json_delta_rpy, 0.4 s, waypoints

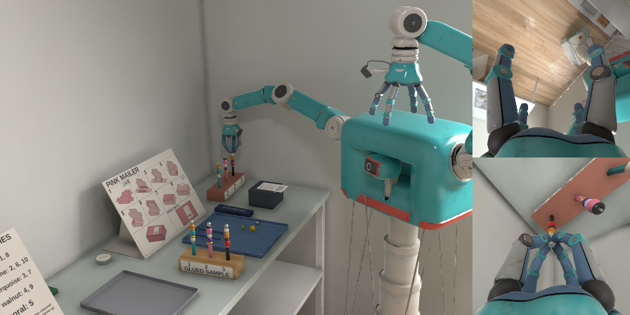R 157 -845 990, -1 0 -100, 65 -76 -1, 8, tips 0 -10 123, 11 0 123, 0 11 123, -10 0 123. L 401 290 1399, 1 0 -100, 25 -97 1, 126, tips 0 73 123, 73 0 123, 0 -73 123, -73 0 123. Base. Camera 1399 1105 1713, -52 -80 -31, -83 55 -4

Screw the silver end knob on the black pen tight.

{"right": {"position": {"x": 0.4, "y": -0.4, "z": -0.2}, "rotation": {"roll": 0.0, "pitch": 0.1, "yaw": 3.6}, "grip": 0.09, "thumb": {"thumb_x": 0.0, "thumb_y": -2.3, "thumb_z": 0.1}, "index": {"index_x": 2.3, "index_y": 0.0, "index_z": 0.2}, "middle": {"middle_x": 0.0, "middle_y": 2.4, "middle_z": 0.2}, "ring": {"ring_x": -2.5, "ring_y": 0.0, "ring_z": 0.1}}, "left": {"position": {"x": -0.4, "y": -0.3, "z": 0.1}, "rotation": {"roll": 0.4, "pitch": 0.3, "yaw": 0.0}}, "base": {"forward": -0.7, "left": 0.0, "turn_left": -0.1}}
